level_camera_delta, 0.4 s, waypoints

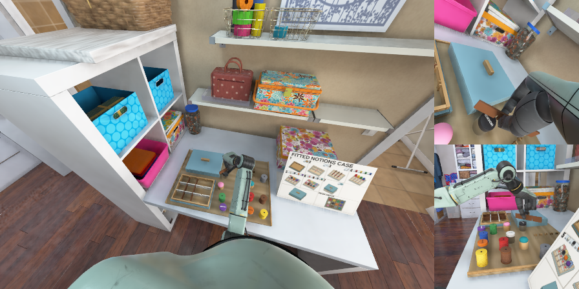R 69 777 544, 0 100 10, -41 -9 91, 0, tips 19 46 149, 22 65 150, 8 52 84, -13 49 75. Base. Head 33 46. Camera 877, 0 72 70, 100 0 0

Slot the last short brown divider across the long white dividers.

R412501423499448498500t501504499i500497499m500500501r500499501 B500500500
